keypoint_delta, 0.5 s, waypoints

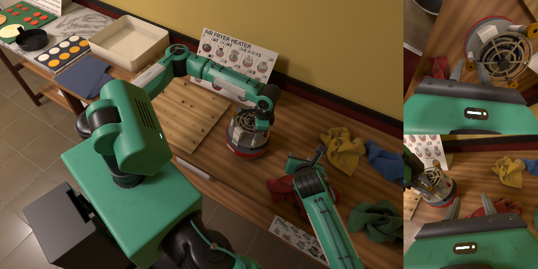R 358 786 465, 23 59 77, 96 0 -29, 52. L 233 844 613, -1 100 1, 11 0 99, 37. Base. Camera 1887, 1 81 58, 100 -1 0

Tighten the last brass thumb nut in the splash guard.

R500500500500500500500500500 L458430520500499500500499500 B500500500
